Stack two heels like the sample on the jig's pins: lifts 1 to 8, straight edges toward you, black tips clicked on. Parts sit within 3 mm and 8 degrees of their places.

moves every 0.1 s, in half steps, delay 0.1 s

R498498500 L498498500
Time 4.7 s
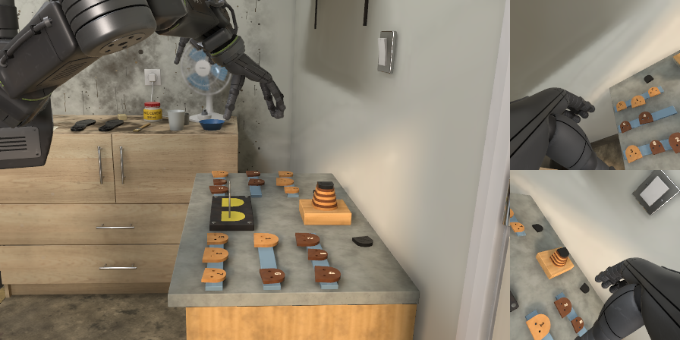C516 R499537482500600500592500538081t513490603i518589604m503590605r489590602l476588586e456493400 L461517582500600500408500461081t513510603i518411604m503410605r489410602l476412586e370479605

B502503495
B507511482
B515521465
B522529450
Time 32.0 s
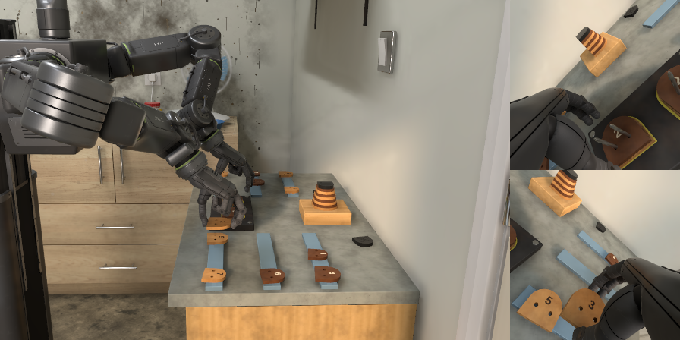C516 R485589476499600500600501500042t512511605i520566605m505566605r491534548l482534543e442522406 L488592544500600504400500495063t513499605i520424606m505424606r492466550l481466544e463508605

R507468582e576460571 L478494627498494500500e416504621
R507468582500496500500e573442579 L472498626498492500500l500500501e399536631
R507472582e569432588 L470502626498492500500r500500502l501501503e378560639
R507474582e562426597 L470504628498490500500l500500501e361576630
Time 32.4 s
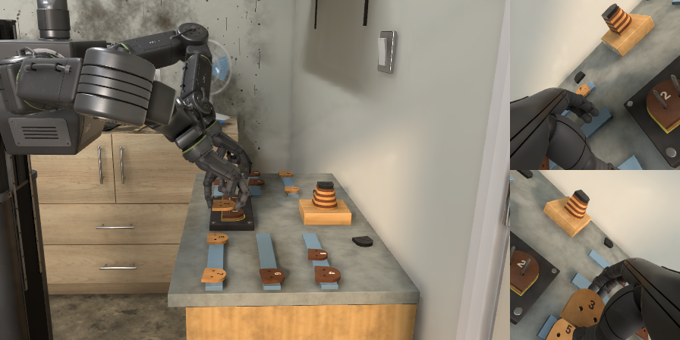C516 R486584489499600500600501502042t512511605i520566605m505566605r492535547l482535543e454517417 L485590563500600503400500493066t513500605i520421605m505422606r492466554l482466547e451508625

R507480582500498500500e555428603 L470504628498490498500l500500501e344578614
R507486582e548446600 L470504630498490498500l500500501e335568593
R507496580500496500500e542464597 L470504628500492498500e335556571
R506510576e537476595 L470504626500492500500
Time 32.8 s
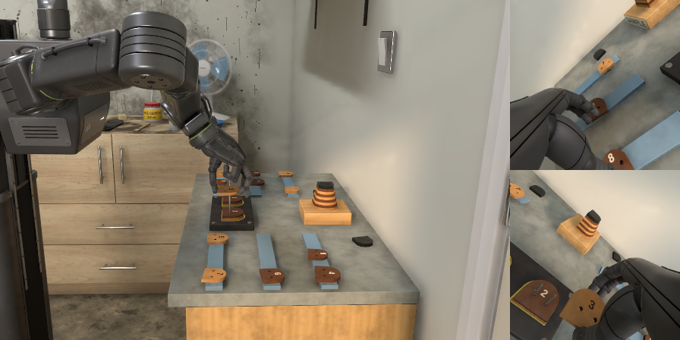C516 R488581503499600500600501503042t512511605i520566605m505566605r492535547l482535543e464506432 L481591584500600501401500488066t513500605i520421605m505421606r492466555l482467549e427520645

R506520560e529486580 L473510612500492500500
R504524536 L479518586500490498500
R503520516 L485520557500492498500
R500512502
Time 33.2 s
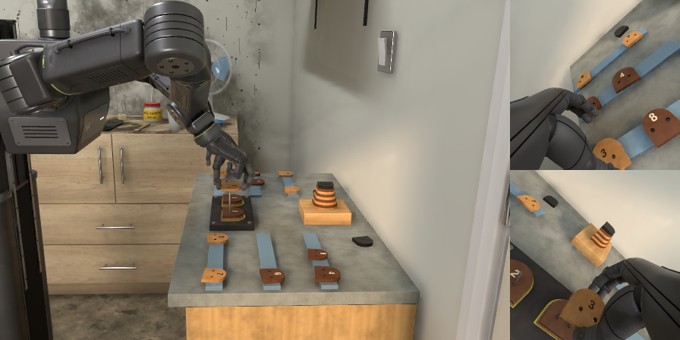C516 R489583514499600499600501504042t512511605i520565605m505566605r492535547l482535543e469503446 L477593602500600500401500483066t513500605i520421605m505421606r492466555l482467550e404525651

hold
Rt502513498r500501500
R498500498 L498500500
hold
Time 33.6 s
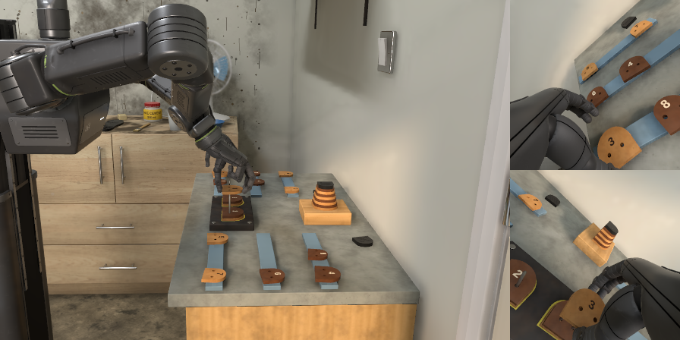C516 R489585514499600500600501504042t512511605i520566605m505566605r492535547l482535543e469504447 L476594606501600500402501481066t513500605i520421605m505421606r492466555l482467550e401526652

hold
hold
R497500496 L499498496
R497500494 L499498494
hold
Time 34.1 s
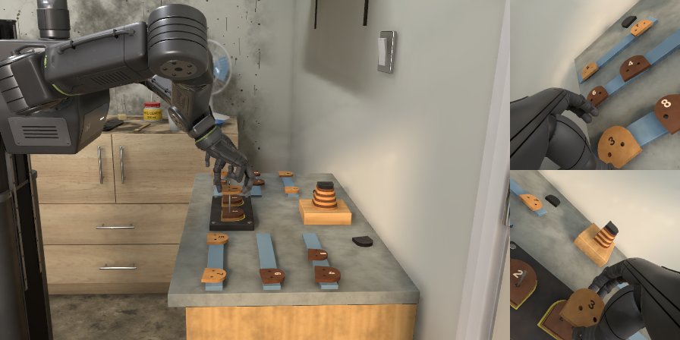C516 R489585514499600500600501504042t513511604i520566605m505566605r492536547l482535543e469504447 L476595606501600500402501481066t513500605i520421605m505421606r492466555l482467550e401526652

hold
hold
hold
R500500498 L498516498t500497500i500504500m500504500
R500502498 L498532498498498502500m500505500
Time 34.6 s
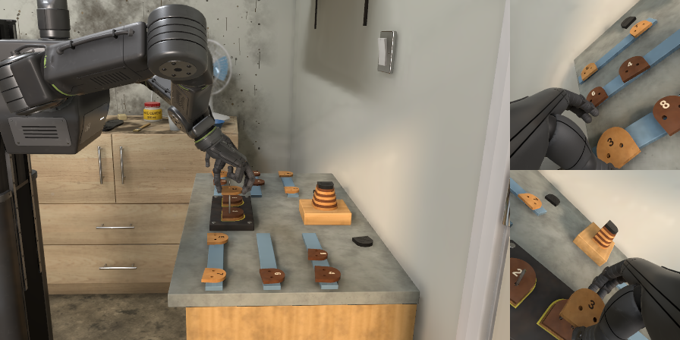C516 R489585514499600500600501504042t513511604i520566605m505566605r492536547l482535543e469504446 L476595606501600500402501481066t513500605i520421605m505421606r492466555l482467550e401526652

R500506498 L496540499t500497500i500505500
R500510498502500500500 L498536498t500497500i500505500m500505500
R500514498 L498524498t500497500i500505500m500505500
R500518498 Lt500497500i500505500m500505500
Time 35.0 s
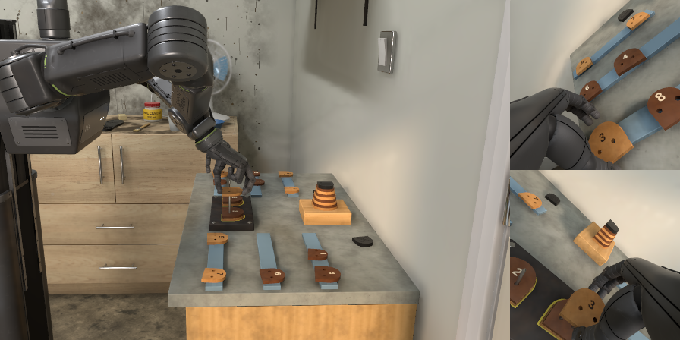C516 R489586514499600500600501504042t513511604i520566605m505566605r492536547l482535543e470505446 L476600606500600499402499480057t513497605i520427605m505427606r492466555l482467550e404526651

R498534498t500513499 Lt500497500i500505500m500505500
R498548498e510532515 Lt500497500i500505500m500505500
R497552496 Lt500497500i500505500m500506500
R498544498 Lt500497500i500505500m500506500
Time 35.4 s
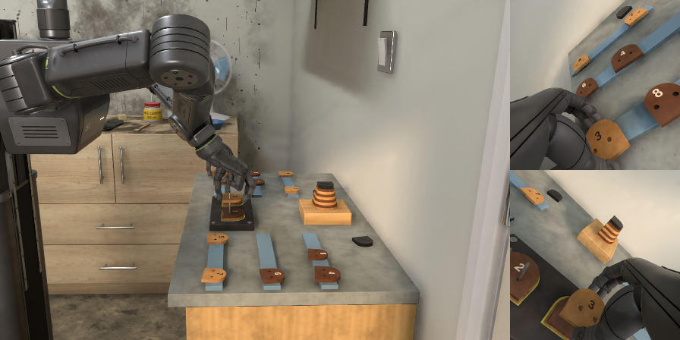C516 R489591514499600500600501504042t513511605i520565605m505565605r492536547l482535543e471508447 L476602606500600499402500480047t513493605i520433605m505434606r492466555l482467550e404526651

R498528498 Lt500501500i500505500m500501500
Lt500498500i500501500m500502499
Lt500492500i499502500m500503499r500500499l500500499
Lt500487499i499503499m500505498r500500497l501500498
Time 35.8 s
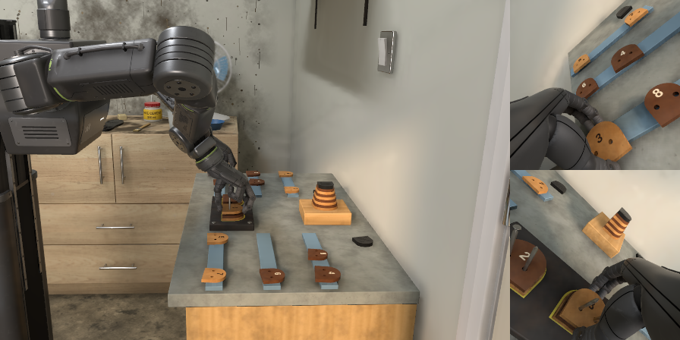C516 R489596514499600500600501504042t512511605i520565605m505565605r492536547l482535543e472512448 L476602606500600499402500480045t513494605i520437606m505436606r492466555l482467550e404527651

R498502498 Lt500487499i499505499m500506498
Lt500487499i499506499m500507499l501500498
Rt500507500i500497500m500497500 L500488498m500508499r500500498l500500498
R498504498t500501500i500501500m500500501 L499468496i500507499r500500498l500500498
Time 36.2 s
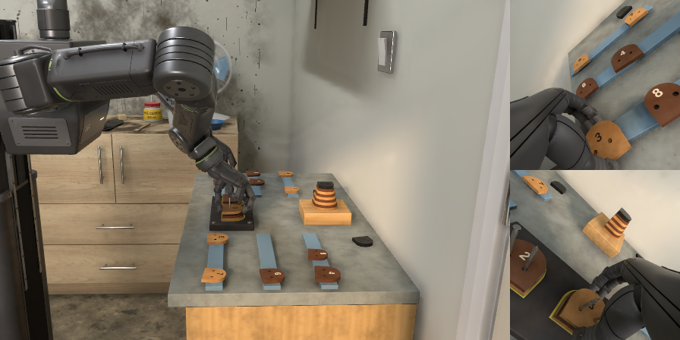C516 R489597514500600500600500504042t512510605i520565605m505565605r492536547l482535543e472512448 L476602606500600499402499480043t513492605i520437605m505437605r492466553l483467548e404527651

Rt500499500m500501500 L501450484500502500500t501487499r500500498l500500498
R497502496t500499500i500502500m500502500 L504440463
R498486490t500498500i500502500m500502500 L509442440500504500500i499506499r500500498l500500498
R499462480t500497500i500503500m500503500 L513454419500506500500
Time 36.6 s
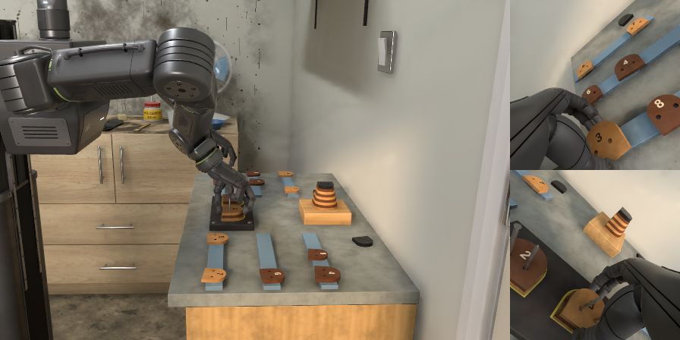C516 R489597514499600500600501504046t512509605i520567605m505567605r492536547l482535543e472512448 L476596604500600499402499481042t513492605i521437605m505437606r492466551l482467546e404526651

R503450455t500493500i500508500m500509500r500500501l500500502e475458447 L516464408500508500500
R509456420t500493500i500509500m500509500r500498505l500499503e459460419 L517472402r500499498l500499499
R524470395r500499504l501498505e446484391 L516472400500506500500
R543484386500502500500l500499503e438520380 L516474398500506500500
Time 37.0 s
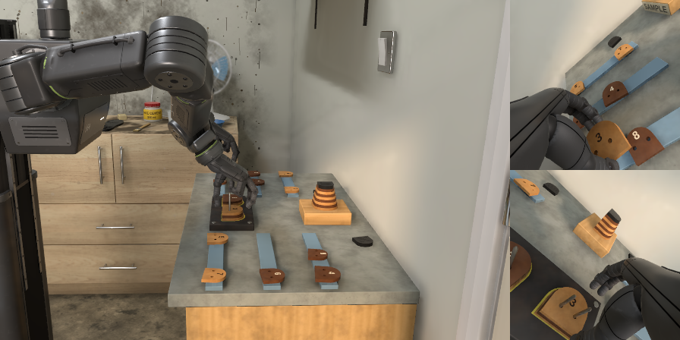C516 R490591508499600500600500504060t512503605i520575605m505575605r492535549l482534544e468507441 L479589591499600499401499484042t513492605i520437605m505437606r492466549l482466544e416523649

R563494385500506500500m500501500r500500502l500500503e435542383 L516474398500506500500e605492449
R575502389500508498500l500500502e438552401 L516476398500506500500r499499499l500499499e605490445
R582504390498508498500r500500502e445540424 L516476398498508500500e602472431
R584504391498508498500r500500502l500500501e455524444 L516474398e601454421
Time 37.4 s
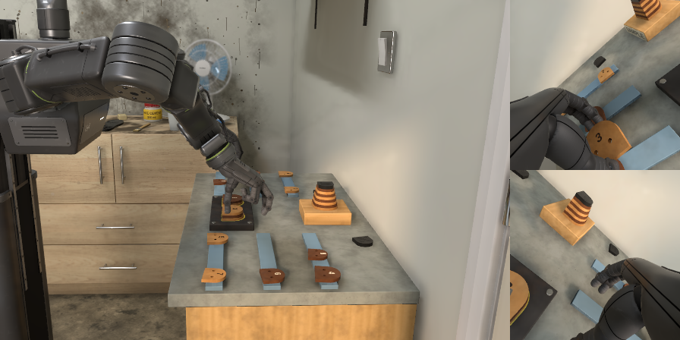C516 R499589490499600501600501502064t512500605i520578605m505577605r492535553l482533548e458512423 L482585574499600500401499487042t513492605i520437605m505437606r492465547l482465543e434521641

R584504393500508498500 L515474400498508500500e593438412
R584504393500508498500e468520467 L515476400500506500500e588430403
R585502395500508498500r500499501l501500501e476522475 L515482400500506500500e580428392
R585504395500508498500e485518484 L516486400500506500500e571428383
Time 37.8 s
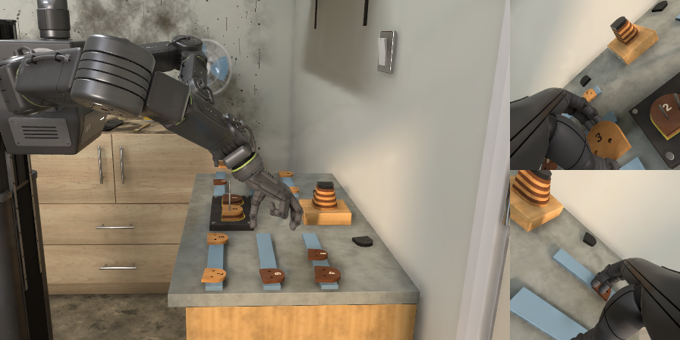C516 R513590473499600500600501498065t512500605i520578605m505577605r492535554l482533549e452515415 L485582558499600499400499491042t513492605i520437605m505437606r491465547l482465543e449513628

R583504398500510498500 L517496404500506498500e559444389
R581504400500510498500 L514508413500506498500e551474401
R571510414500508498500 L510520434500506500500e539502425
R554518435498508498500 L506524461498504500500e525514453
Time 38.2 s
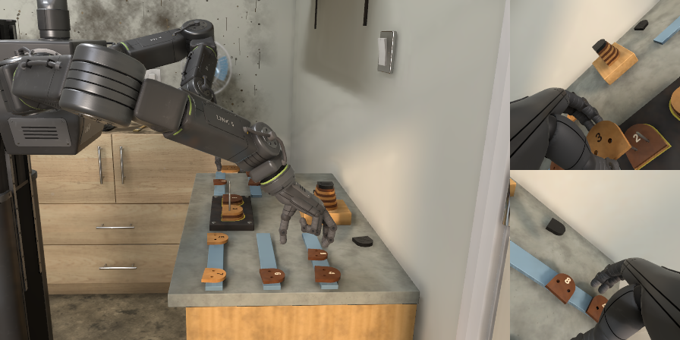C516 R527591456499600501600501493065t512500605i520578605m505577605r492534555l482533550e450517412 L488581542499600500400499494042t513492605i520437605m505437606r491465547l482465543e460504610

R536520458498506498500 L501520484
hold
hold
R500500500
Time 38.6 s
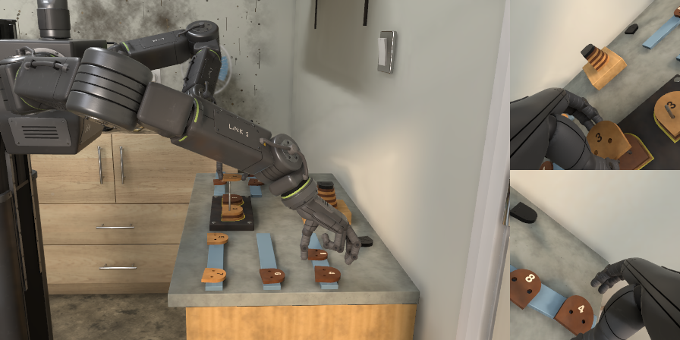C516 R534594447499600500599501490065t512500605i520578605m505578605r492534555l482533550e451519414 L489584537499600499400499496042t513492605i520437605m505437606r491465547l482465543e463505605

hold
L498500500
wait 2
L497500505
R497496505
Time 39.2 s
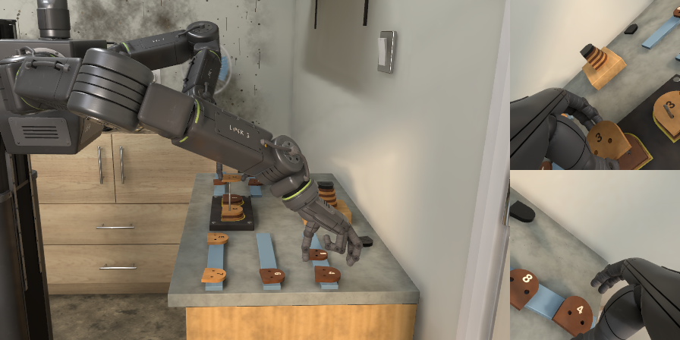C516 R534595447500600500599500490065t512500605i520578605m505578605r492534555l482533550e452519414 L489584537499600499400499496042t513492605i520437605m505437606r491465547l482465543e463505604

hold
hold
R499498504
hold
hold
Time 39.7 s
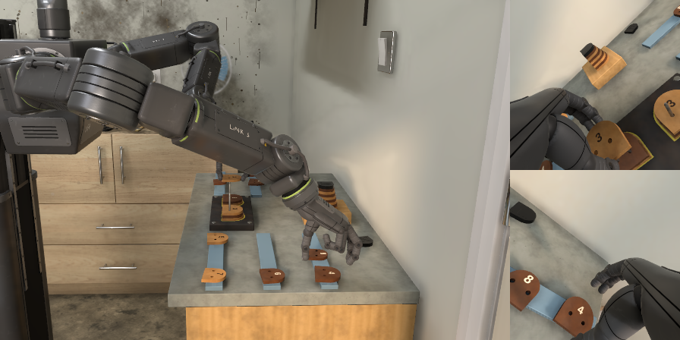C516 R534594447500600500599500490065t512500605i520578605m505578605r492534555l482533550e452519414 L489585538499600499400499496042t513492605i520437605m505437606r491465547l482465543e463505605

R498518498i500498500m500498500 L498502502506500499500
R499538496t500503500i500495500m500495500 L500504502512500498500e507484470
R499544496m500495500 L500508502
R500538498t500503500i500495500m500495500 L500510502e505484469
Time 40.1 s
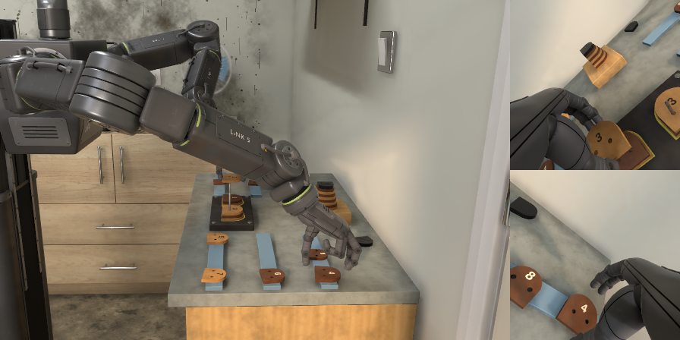C516 R535598447500600500599500490060t512502605i520574605m505574605r492534555l482533550e452520415 L489585538499600502400499496042t513492605i520437605m505437606r491465547l482465543e463505603

R498524500t500503500i500495500m500495500 L498514502e505494479
Rt500503500i500495500m500495500 L496518503
Rt500503500i500495500m500495500 L496532503
Rt500503500i500495500m500495500 L498548502
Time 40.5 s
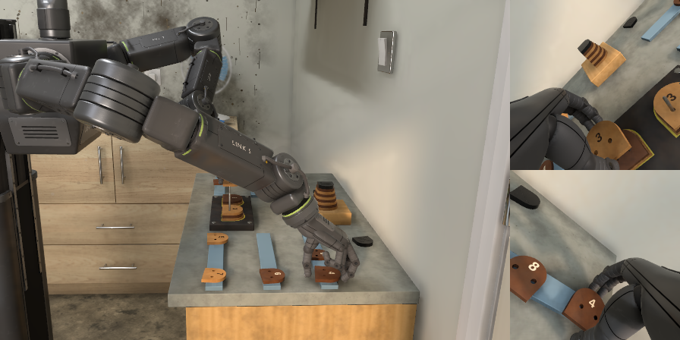C516 R535602446500600500599500490050t512505605i520568605m505568605r492534555l482533550e453523415 L489588538499600504400500496042t513492605i520437605m505437606r491465547l482465543e464503600

Rt500503500i500495500m500495500 L498552502
Rt500503500i500495500m500495500 L498546502
Rt500504500i500495500m500495500 L496528501
Rt500501500i500499500m500499500 L496514501
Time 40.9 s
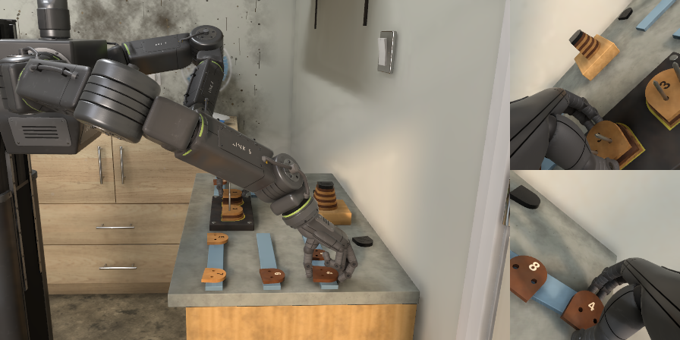C516 R535602446500600500599500490043t512507605i520563605m505563605r492534555l482533550e453523415 L489595538499600504400499496042t513492605i520437605m505437606r491465547l482465543e466509599

Rt501506499i499498499m500499499r500500499l500500499
Rt501511499i499496499m500497499r500500498l500500498
Rt501513499i499495499m500495498r500500497
Rt500511499i499494499l500500498
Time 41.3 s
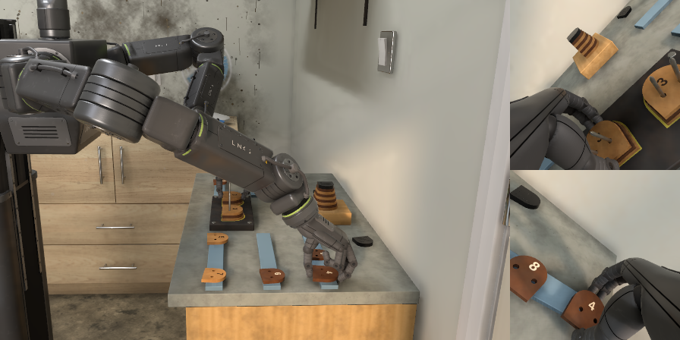C516 R535602446500600500599500490041t513509604i520563605m505563605r492534554l482533549e453523415 L489596538500600504400500496042t513492605i520437605m505437606r491465547l482465543e466510598

R498488502t500513499i499492499m500493499r500500498l501500498 L498502502t501493500i500503500m500504499
R496468503m500493499r500500498 Lt500499500i500501500m500501500
R487450518500498498500r500500498l500500498 Lt500501500i500499500m500499500
R469438545 Lt500501500i500498500m500498500
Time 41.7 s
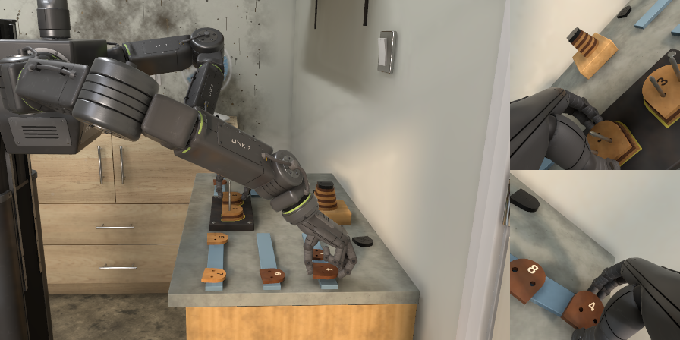C516 R535600447500600500599500490040t512509604i520562605m505562605r492533551l483533547e453522415 L489597538500600504400500496044t513493605i520437606m505437606r491465547l482465543e466510598

R449440575500496500500r500500498l500500498 L497486509t500502500i500497500m500498500e495484505
R436450595500494500500e498474500 L497462519t500503500i500497500m500497500e486466516
R428460607500494500500e507480509 L498450539t500508500i500489500m500488500r500500502l500501503
R423468612500492500500i500493499r500501499l500501499e515482516 L498456561t499507500i500488500m500488500r500501503
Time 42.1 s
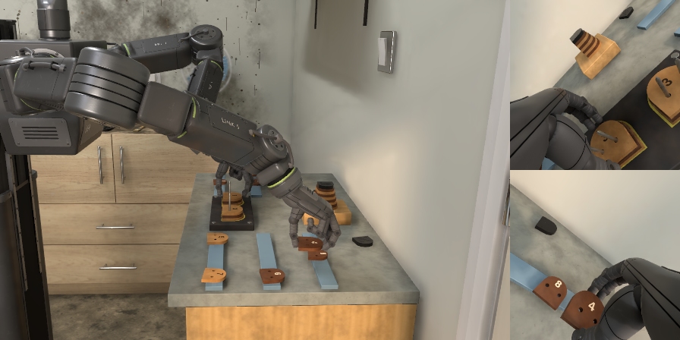C516 R527591458501600500600499492040t512509605i520562605m505562605r492533549l482533545e451518413 L489594539500600504400500496051t513496605i520433606m506433606r491465547l482465543e466508599

R421470616e522486523 L500472579t499503499m500491499r500501506l501502505
R421472616500494502500e530482534 L506486586500502500500t500498499l500501503
R421472616500494502500r499501499l500501499 L514494589500504500500t500498500r500500502l500500502e448516593
R421472616500492502500 L524500587498504500500r500500502l500500501e441538603
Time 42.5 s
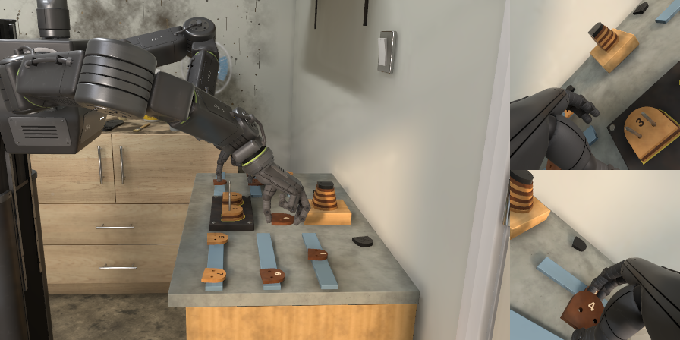C516 R515586476501600500600499495040t512509605i521562605m505562605r492534548l482534544e453515416 L489589551500600504400500496065t513500604i520422606m506422605r491466553l482467548e460503610

R419474616 L530502586498504500500l501500501e436556605
R421474616500492500500 L534506586498504498500r500500502e434558596
R421478616r500501499e551476579 L536506587498506498500l500500501e432558584
R419482614500492500500e553454601 L536506587r500500501l500500501e434544567
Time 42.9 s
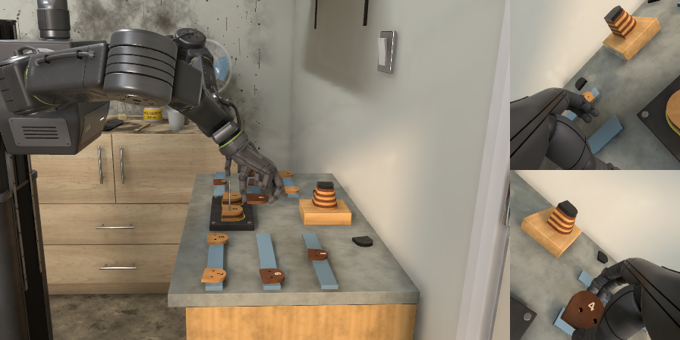C516 R504583492501600500600499498040t512509605i521562605m505562605r491535548l482535543e460512424 L494590563499600503400499499065t513499605i520422606m506422605r491466554l482467549e450510626

R426494605e547440614 L536506587498506498500e440536556
R435508589498494502500e538446611 L536508585e447532549
R453520562498494502500e528470587 L532514576498506498500
R471524535 L526522563
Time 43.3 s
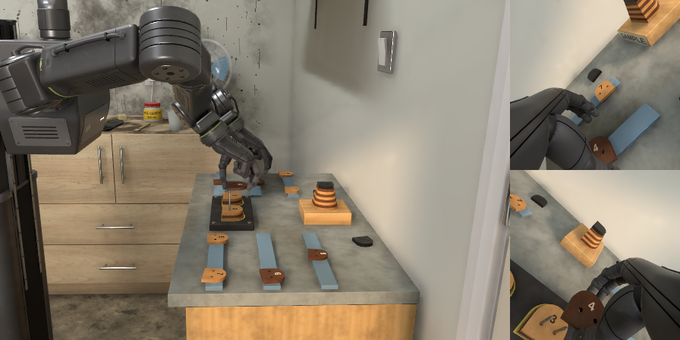C516 R492582511501600499600499502040t512509605i521562605m505562605r491536547l482535543e467505441 L501591579500600501400500502065t513499605i520422606m506422605r491466555l482467550e440517637

R486520514 L519522544500504498500
R494514503
R498506498 L504506510500502498500
hold
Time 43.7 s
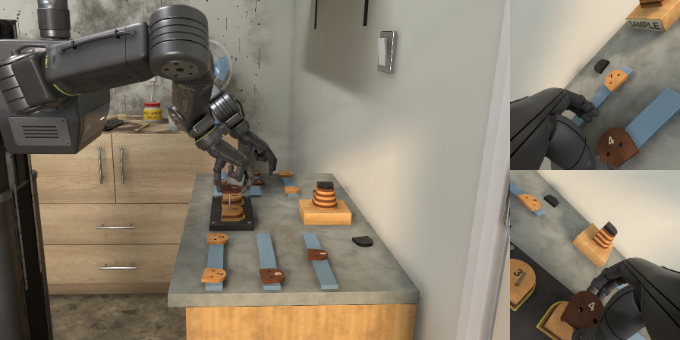C516 R489585514500600499600500504040t512509605i521562605m505562605r491536547l482535543e470504447 L504595586500600501400500505065t513499605i520422606m506422605r491466555l482467550e436519640

hold
hold
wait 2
R499500496 L499498496
L499496496
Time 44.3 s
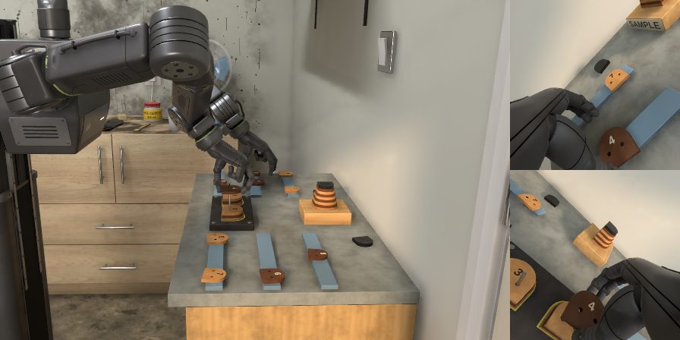C516 R489585514500600499600500504040t512509605i521562605m505562605r491536547l482535543e470504447 L504595586501600500400501505065t513499605i520422606m506422605r491466555l482467550e435519640

hold
hold
R497498496
Rt502513499
hold
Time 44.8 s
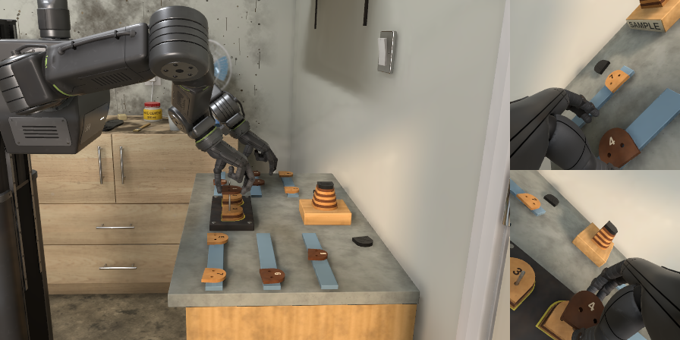C516 R490585514500600499600500504040t512509605i521562605m505562605r491536547l482535543e470504447 L504594586501600500400501505065t513499605i520422606m506422605r491466555l482467550e436519640

L498502498t500498500i499502500m500503500
R500502498500502498500 L495518497500502500500t500496500i499504500m500505500
R500504498500504498500 L495534497500506500500m500505500
R500508498500504498500 L496542499t500496500i500504500m500505500
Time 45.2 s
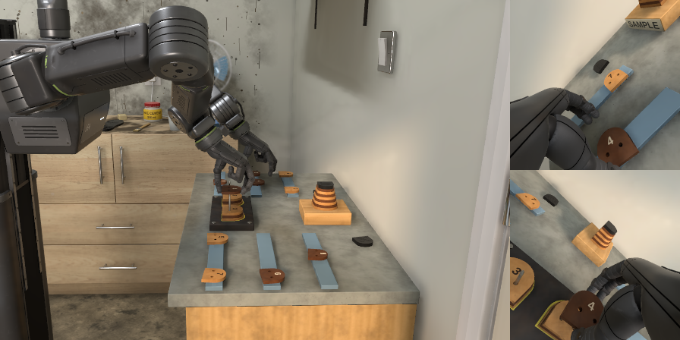C516 R490585514501600499600499503040t513509605i521562605m505561605r491536547l482535543e470504447 L504596586501600500400501506059t513497605i520425606m506425605r491466555l482467550e436520640

R500510498 L498536498t500496500i500504500m500505500
R498514498 L496524499t500496500i500504500m500505500
R498518498 L498510498500500500500t500496500i500504500m500505500
R498528498 Lt500496500i500504500m500505500
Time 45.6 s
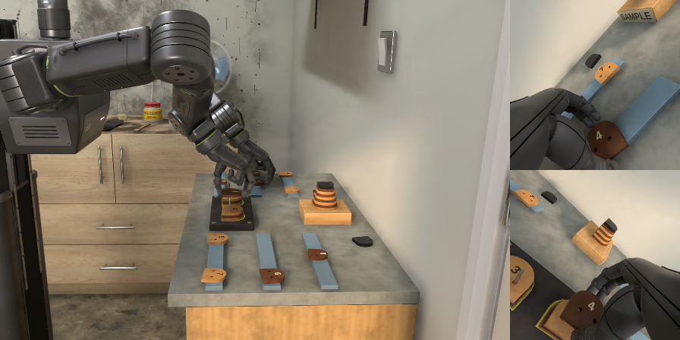C516 R490587514501600499600499502040t513509605i521562605m505561605r491536547l482535543e470506448 L504602585500600500400500508049t513492605i520429606m505431605r491466555l482467550e437523639

R498538498 Lt500496500i500504500m500505500
R498542498t500514499e508526513 Lt500496500i500505500m500505500
R498538498 Lt500501500i500505500m500499500
R498526498 Li500505500m500499500
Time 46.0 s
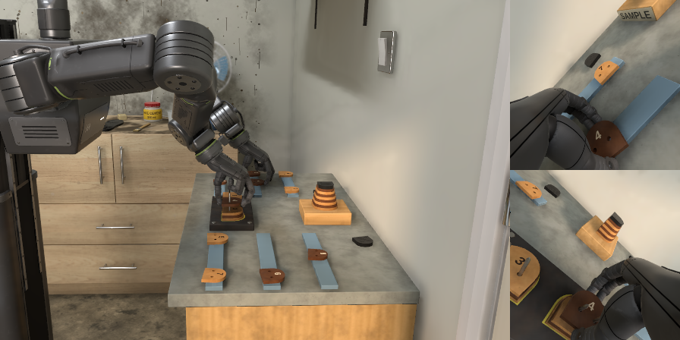C516 R490593514501600499600499502040t513509605i521562605m505561605r491536547l482535543e471510449 L504602585500600500400500507043t513490605i520435606m505435606r491466555l482467550e437523639

Lt500497500i500501500m500502500
Lt500491499i500502499m500505499r500500499
Lt501486498i500504499m500507498r500500497l501500498
Lt501486498i500505499
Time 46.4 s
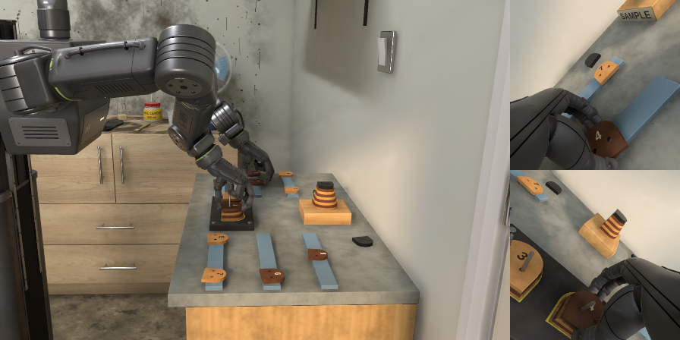C516 R490595514502600499600498502040t513509605i521562605m505561605r491536547l482535543e472511450 L504602586500600500400500507042t513490605i520436605m505436605r491466555l482467550e437523639

Li499507499m500507498
Rt500507499i499497499m500497499 L498488498r500500498l500500498
R498504498t500501500i500500501m500500501 L497470496r500500498
Rt500499500i500501500m500501500 L493448479r500500498l500500498
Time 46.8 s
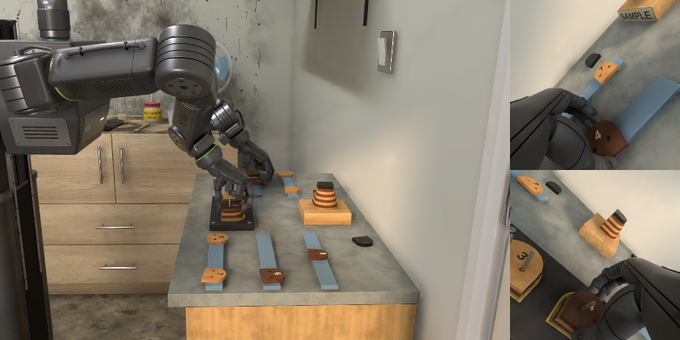C516 R490595514502600499600498502041t513508604i520562605m505561605r491536547l482535543e472511450 L504601585500600500400500507041t513489604i520436605m506436605r492466552l482467547e437523639

Rt500499500i500502500m500502500 L481430446500496500500e516468487
R497486492t500498500i500502499m500502499 L470424414500494500500r500500498l501499498e534462474
R497462480t500497500i500502500m500503500 L462430387500492500500
R499452458t500493500i500511500m500511500r500500502l500499502 L455438371502492500500
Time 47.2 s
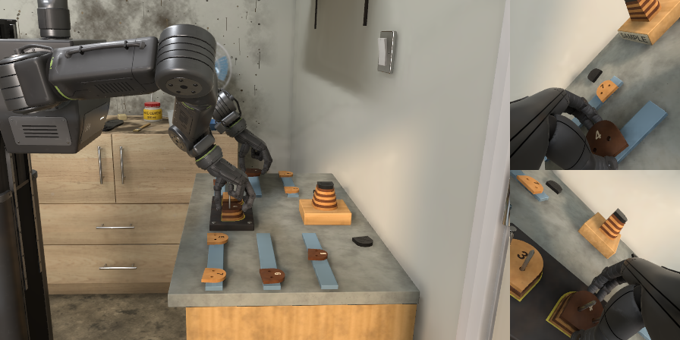C516 R490595513501600499600499502046t513506605i521565605m505564605r491536547l482535543e472511450 L501591577500600500400500505041t513489604i520436605m506436605r492466549l482466545e438519638

R499458433t500493500i500512500m500512501r500499503l501498503 L454444366502492500500r500499498l500500499
R492474414t500497500m500509500r500499506l500498504 L452452362500492500500e586470405
R485490405500496500500t500501500r500499505e450488405 L451464358500492502500e591452382
R472504403i499501500r500500503l500500502e444500404 L455480368500492500500e586440365
